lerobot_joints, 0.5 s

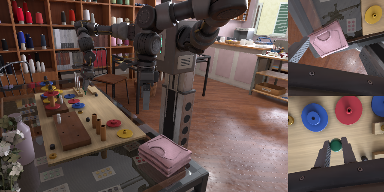R joints 94 53 -115 132 -70 -25 -11, 413 -332 114, 20 -2 -98, -5 -100 1, 24. L joints 126 48 -125 127 -70 15 -48, 426 330 264, 0 0 -100, -55 -84 0, 110. Torso joints 758. Base. Camera 855 878 548, -57 -74 -36, -80 60 4
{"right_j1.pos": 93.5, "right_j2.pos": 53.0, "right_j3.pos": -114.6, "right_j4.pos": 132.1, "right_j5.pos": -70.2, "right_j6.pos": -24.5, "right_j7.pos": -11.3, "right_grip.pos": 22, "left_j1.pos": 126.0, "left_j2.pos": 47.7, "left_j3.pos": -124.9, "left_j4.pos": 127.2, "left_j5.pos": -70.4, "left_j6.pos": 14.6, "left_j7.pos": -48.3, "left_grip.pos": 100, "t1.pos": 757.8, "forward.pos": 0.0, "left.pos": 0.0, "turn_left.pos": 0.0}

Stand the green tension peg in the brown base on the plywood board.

{"right_j1.pos": 93.2, "right_j2.pos": 34.2, "right_j3.pos": -111.1, "right_j4.pos": 118.1, "right_j5.pos": -68.7, "right_j6.pos": -18.2, "right_j7.pos": -15.0, "right_grip.pos": 0, "left_j1.pos": 126.3, "left_j2.pos": 47.7, "left_j3.pos": -124.8, "left_j4.pos": 127.2, "left_j5.pos": -70.5, "left_j6.pos": 15.0, "left_j7.pos": -48.4, "left_grip.pos": 100, "t1.pos": 755.7, "forward.pos": 0.1, "left.pos": 0.0, "turn_left.pos": 0.0}
